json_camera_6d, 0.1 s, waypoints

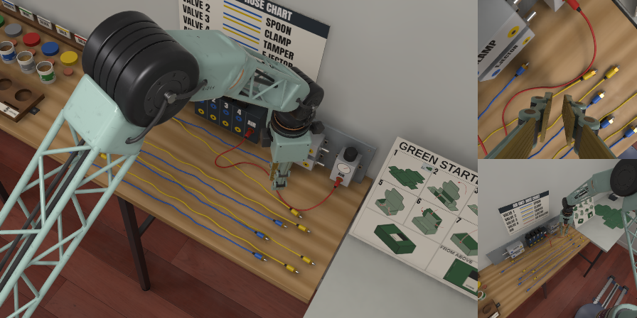R 101 52 1386, -6 56 82, 12 82 -55, 19. Base. Camera 2098, 5 -57 -82
{"arm": {"position": [0.101, 0.052, 1.386], "rotation": [0.991, -0.065, 0.119, 0.120, 0.824, -0.554], "gripper": 0.019}, "base": [0.000, 0.000, 0.000]}

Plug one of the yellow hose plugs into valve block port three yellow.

{"arm": {"position": [0.138, 0.107, 1.368], "rotation": [0.970, 0.224, -0.097, -0.239, 0.786, -0.570], "gripper": 0.019}, "base": [0.000, 0.000, 0.000]}
